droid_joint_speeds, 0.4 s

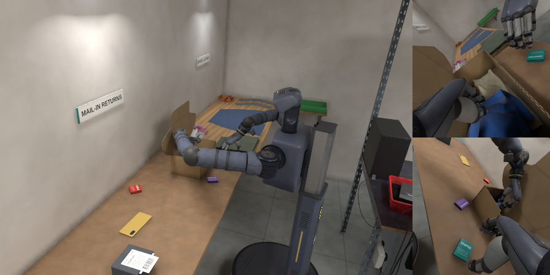R joints 86 59 -85 136 72 -60 32, 405 -114 903, 0 0 -100, 65 76 0, 70, tips 15 4 125, 21 89 126, 4 89 126, -13 90 121, -27 90 108. L joints 93 28 -97 75 121 -51 -42, 607 33 895, 1 -9 -100, -21 97 -9, 0, tips 15 -37 125, 21 -52 126, 4 -52 126, -12 -47 122, -28 -49 109. Torso joints 594. Base. Camera -299 1369 1742, 47 -78 -41, -85 -52 3

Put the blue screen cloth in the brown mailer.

[0.00, 0.00, 0.00, 0.00, 0.00, 0.00, 0.00, 0.27, 0.000, 0.000, 0.000, 0.000, 0.000, 0.000, 0.000, 0.000, 0.000, 0.000, 0.000, 0.000, 0.000, 0.000, 0.000, -0.06, -0.07, 0.01, -0.05, -0.03, 0.07, -0.01, 1.00, 0.000, 0.000, 0.000, 0.000, 0.000, 0.000, 0.000, 0.000, 0.000, 0.000, 0.000, 0.000, 0.000, 0.000, 0.000, 0.000, 0.000, 0.000, 0.000]
